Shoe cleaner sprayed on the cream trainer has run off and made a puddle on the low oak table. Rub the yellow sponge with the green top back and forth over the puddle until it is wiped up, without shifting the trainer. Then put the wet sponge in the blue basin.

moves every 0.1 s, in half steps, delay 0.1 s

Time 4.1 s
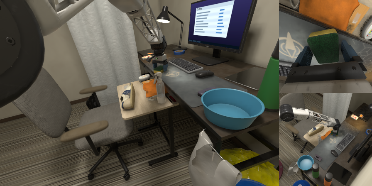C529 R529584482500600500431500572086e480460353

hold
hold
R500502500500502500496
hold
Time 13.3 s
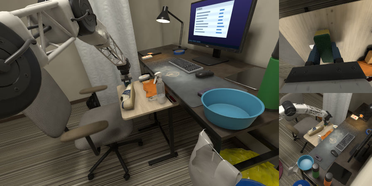C529 R452616505500600500597500523034e441483373

R458504506
R493504508
R524504510
R549504511
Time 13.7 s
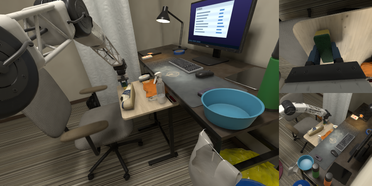C529 R450616506500600500597500523034e440484374

R557502512
R555502513
R543502509
R523502505
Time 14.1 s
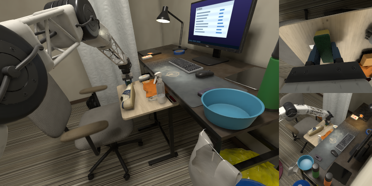C529 R459617508500600500597500523033e444487374

R510502501
hold
hold
R500496500
